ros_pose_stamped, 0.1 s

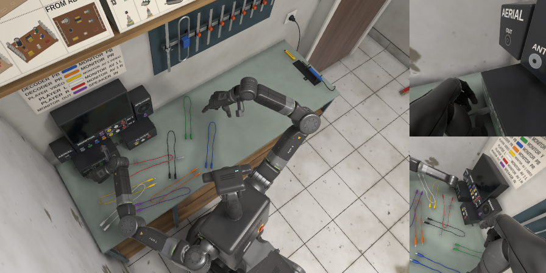R 400 -283 429, 0 0 -100, 86 50 0, 72, tips 15 -12 123, 15 106 124, 6 43 74, -10 40 67, -22 39 60. L 771 205 43, 49 -9 -87, -19 -98 0, 11, tips 17 -28 106, 17 -66 108, 7 -44 74, -10 -40 66, -21 -39 59. Base. Camera 53 339 1604, 24 -38 -89, -77 -63 6
right_pose: {position: {x: 0.4004, y: -0.2834, z: 0.4287}, orientation: {x: -0.499, y: -0.867, z: 0.002, w: 0.001}}
right_gripper: {position: 0.0716}
right_thumb: {thumb_x: 0.0147, thumb_y: -0.0120, thumb_z: 0.1230}
right_index: {index_x: 0.0153, index_y: 0.1058, index_z: 0.1235}
right_middle: {middle_x: 0.0061, middle_y: 0.0433, middle_z: 0.0742}
right_ring: {ring_x: -0.0099, ring_y: 0.0402, ring_z: 0.0667}
right_little: {little_x: -0.0215, little_y: 0.0393, little_z: 0.0600}
left_pose: {position: {x: 0.7708, y: 0.2050, z: 0.0427}, orientation: {x: 0.962, y: -0.091, z: 0.256, w: 0.023}}
left_gripper: {position: 0.0114}
left_thumb: {thumb_x: 0.0169, thumb_y: -0.0285, thumb_z: 0.1061}
left_index: {index_x: 0.0174, index_y: -0.0659, index_z: 0.1079}
left_middle: {middle_x: 0.0065, middle_y: -0.0438, middle_z: 0.0736}
left_ring: {ring_x: -0.0098, ring_y: -0.0402, ring_z: 0.0660}
left_little: {little_x: -0.0213, little_y: -0.0387, little_z: 0.0595}
base: {forward: 0.0000, left: 0.0000, turn_left: 0.000}

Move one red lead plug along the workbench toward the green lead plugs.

right_pose: {position: {x: 0.4003, y: -0.2831, z: 0.4289}, orientation: {x: -0.499, y: -0.867, z: 0.002, w: 0.001}}
right_gripper: {position: 0.0715}
right_thumb: {thumb_x: 0.0148, thumb_y: -0.0122, thumb_z: 0.1234}
right_index: {index_x: 0.0150, index_y: 0.1054, index_z: 0.1242}
right_middle: {middle_x: 0.0062, middle_y: 0.0438, middle_z: 0.0748}
right_ring: {ring_x: -0.0099, ring_y: 0.0403, ring_z: 0.0667}
right_little: {little_x: -0.0213, little_y: 0.0394, little_z: 0.0600}
left_pose: {position: {x: 0.7415, y: 0.2120, z: 0.0655}, orientation: {x: 0.962, y: -0.099, z: 0.255, w: 0.024}}
left_thumb: {thumb_x: 0.0168, thumb_y: -0.0289, thumb_z: 0.1062}
left_index: {index_x: 0.0177, index_y: -0.0661, index_z: 0.1078}
left_middle: {middle_x: 0.0065, middle_y: -0.0439, middle_z: 0.0733}
left_ring: {ring_x: -0.0098, ring_y: -0.0403, ring_z: 0.0656}
left_little: {little_x: -0.0212, little_y: -0.0393, little_z: 0.0592}
base: {forward: 0.0001, left: -0.0001, turn_left: 0.000}
